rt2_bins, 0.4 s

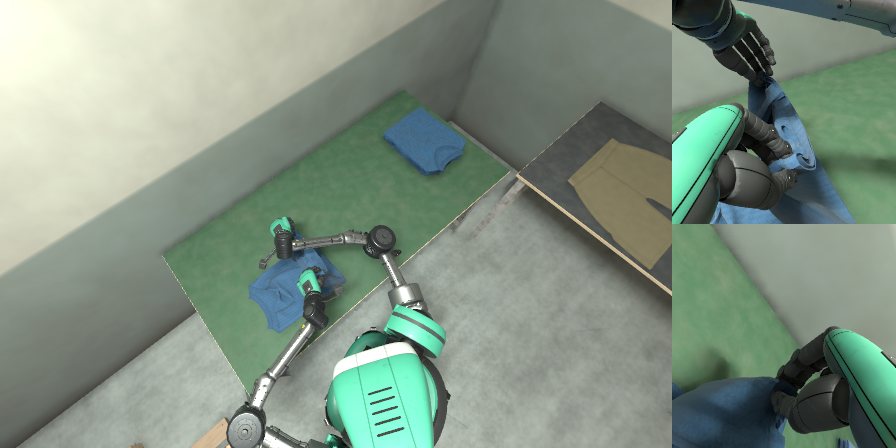R 607 -305 251, -9 -35 -93, 94 -35 4, 0, tips 14 44 123, 20 57 125, 5 56 125, -12 51 122, -28 53 109. L 416 -230 251, -2 -50 -87, -92 35 -17, 0, tips 15 -43 123, 21 -57 126, 3 -55 125, -13 -51 121, -27 -53 109. Base. Camera 174 -9 1366, 24 -34 -91, -87 -50 -4

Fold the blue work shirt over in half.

0 140 159 101 117 127 130 254 128 128 128 128 128 128 128 128 128 128 128 128 128 128 128 139 159 101 116 136 125 253 128 128 128 128 128 128 128 128 128 128 128 128 128 128 128 128 128 128
